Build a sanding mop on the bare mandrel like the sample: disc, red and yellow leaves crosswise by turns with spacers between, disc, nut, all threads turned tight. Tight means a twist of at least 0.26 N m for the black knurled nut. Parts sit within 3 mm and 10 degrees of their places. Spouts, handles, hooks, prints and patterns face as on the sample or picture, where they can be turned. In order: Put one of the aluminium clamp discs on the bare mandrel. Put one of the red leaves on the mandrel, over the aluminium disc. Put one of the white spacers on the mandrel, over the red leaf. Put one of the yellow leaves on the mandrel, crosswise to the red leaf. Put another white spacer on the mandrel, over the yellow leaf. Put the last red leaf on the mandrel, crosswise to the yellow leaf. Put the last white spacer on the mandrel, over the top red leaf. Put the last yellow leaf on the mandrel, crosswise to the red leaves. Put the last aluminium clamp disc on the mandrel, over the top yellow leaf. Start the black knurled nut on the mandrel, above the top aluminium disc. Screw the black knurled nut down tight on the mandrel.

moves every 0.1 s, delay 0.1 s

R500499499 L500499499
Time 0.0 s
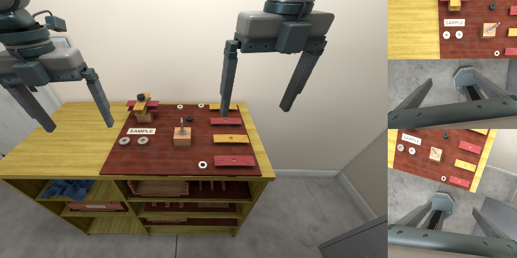C543 R536554316500600500599500512128e619501306 L432568320500600500599500513128e360516277

B502503499
B509511495
B518521490
B526530486
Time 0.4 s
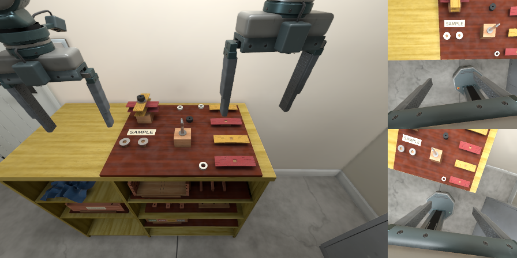C543 R536554316499600500599501512128e618501307 L432568320500600500599500513128e359516278

B533538483
R497500500 L497501500 B538543480
B540546479
B540546479
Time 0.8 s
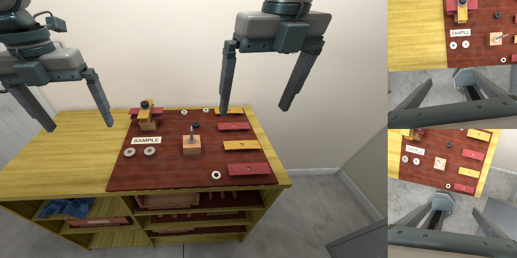C543 R536554316500600500599500512128e621501306 L432568320501600500599499513128e363516274

B538544479
B534539481
B528532485
B521523489
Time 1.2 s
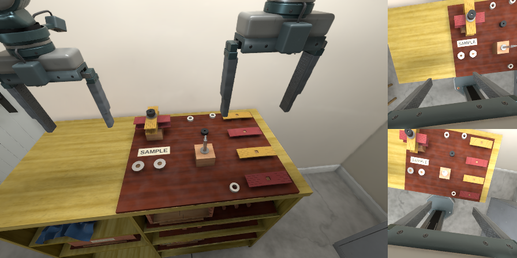C543 R536554315500600500599500512128e622501305 L433568319501600500599499513128e363516275

B512514494
hold
hold
hold
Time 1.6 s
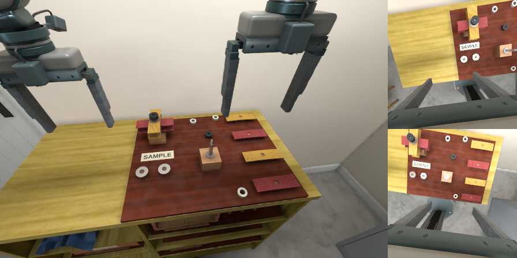C543 R537554315500600500599500512128e620501305 L433568319501600500599499513128e361516277

hold
hold
hold
hold
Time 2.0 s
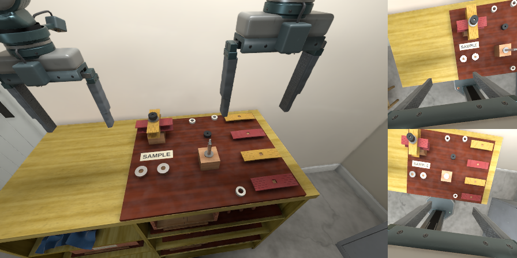C543 R536554316500600500599500512128e619501306 L432568320500600500599500513128e361516277

hold
hold
hold
hold
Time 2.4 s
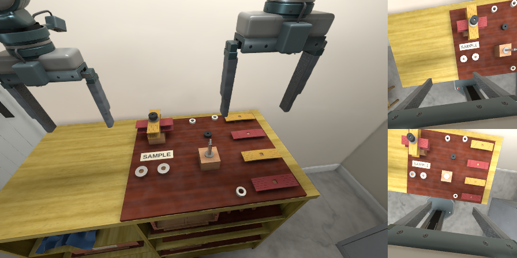C543 R536554316500600500599500512128e619501306 L432568320500600500599500513128e360516277

R502503499500502500460 L502502500500500500460
R505507499500504500460 L505506500500500500460
R512516499500508500460 L512514502500500500460
R519525500500513500469 L520523505500500500474
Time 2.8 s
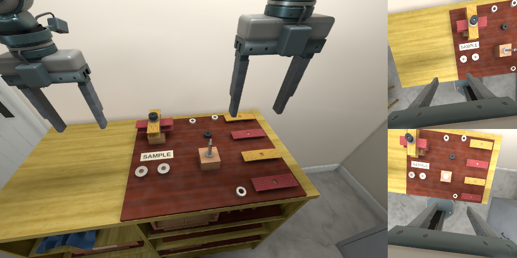C543 R537555316500600500600500510088e620501306 L433569320501600500599499513088e361516278

R525536500500518500500 L528535508
R530544501500522500500e530525490 L535543510e520512532
R533549501500524500500e532528488 L539549511e524514536
R534550500500525500500e533530486 L541552511e527517538
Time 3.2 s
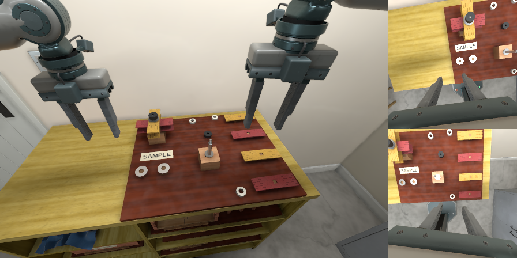C543 R544565316500600500600500493061e627508304 L441579322500600499599500513062e365519285

R534550500500525500500e532533486 L541554511e530521539
R534550500500526500500e531534485 L541555511e531524539
R533550500500526500500e529535484 L540555512e533526538
R533550500500526500500e528536483 L539556511
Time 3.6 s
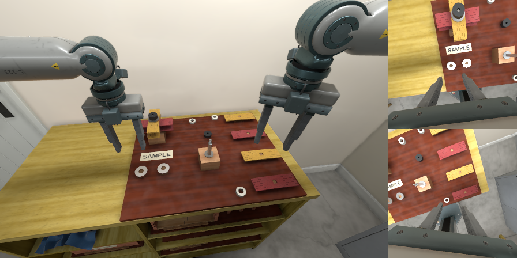C543 R556584317500600499592500461061e638518299 L455599327500600499599500513062e375525298

R532550500501525500500e526536482 L537555511
R531549500501525499500e523534483 L535554510
R529547500501525499500e521533483 L530548508
R527546499500525500500e518530482 L523542506
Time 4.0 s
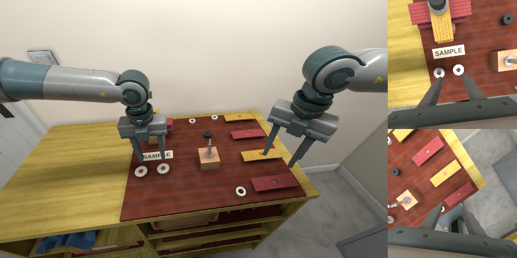C543 R566601317500600500577500436061e647530293 L468617331500600499599500513062e386534309

R525543499500525500500 L515530504
R523539499500525500500 L508519501
R519534500501524500500 L504509500
R516530500501524499500
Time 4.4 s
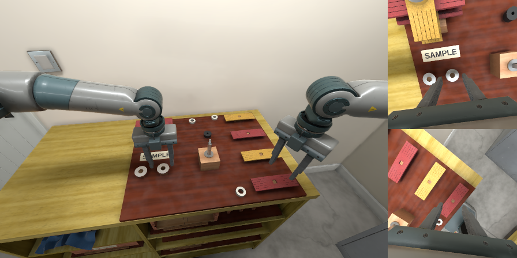C543 R575615317499600499556500417061e653539286 L473627332500600499599500513062e392541314

R512525500500524499500
R508520500500524500500
R505514500500523500500
R504510499501520500500
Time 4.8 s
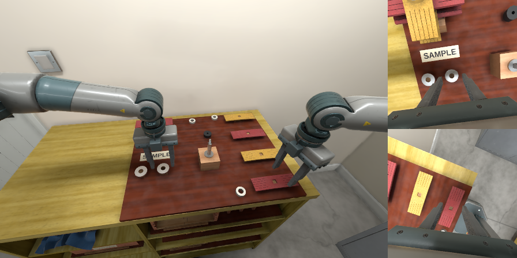C543 R579624317500600499531500405061e655545283 L473628332500600500599500513062e392542314

R502506499501516499500
R500503498500511500500
R499501499500506500500
hold
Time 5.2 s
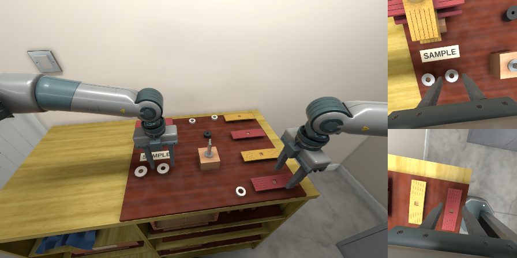C543 R580626317500600500514500401061e656546282 L473628332500600500599500513062e392542314

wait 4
R499498498
L498499498
R498498498
hold
hold
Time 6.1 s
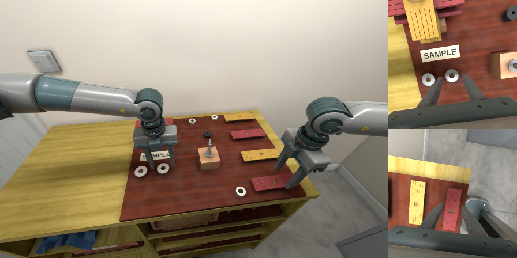C543 R580626317500600500513500401061e656546282 L473628332500600500599500513062e392542314

hold
hold
L499504499
L499509500501500500500
L499515500
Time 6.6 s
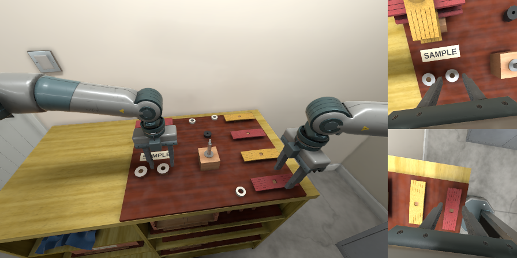C543 R579626317500600500513500401061e656546282 L473628332500600500599500513062e392542314

L499518500
L499516499
L499512499
hold
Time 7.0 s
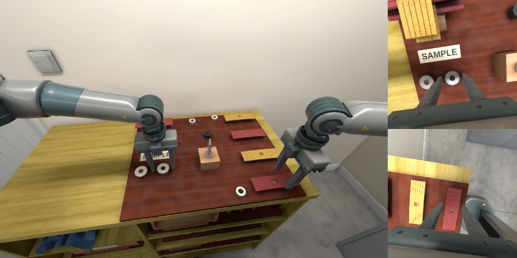C543 R579626317500600500513500401061e656546282 L473633332500600500599500513062e392546315

hold
hold
L499500499
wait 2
L499499499500500500479
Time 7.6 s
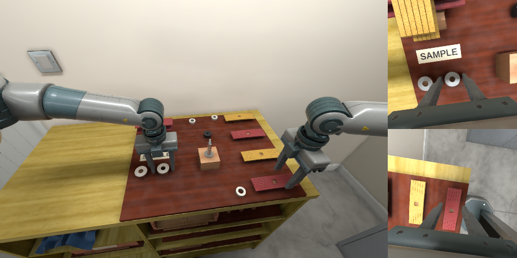C543 R579626317500600500513500401061e656546282 L473635333500600500599500513062e392547315

hold
hold
hold
L500497499
L500495499
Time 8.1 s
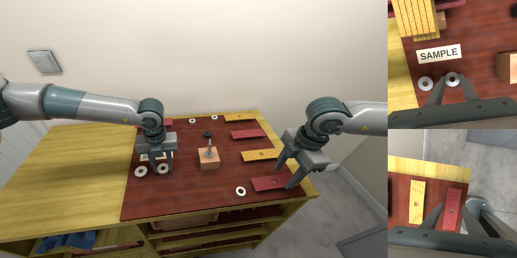C543 R579626317500600500513500401061e656546282 L473635333500600500599500513044e392547315

L501487499
L502478499
L507466501
L514457502
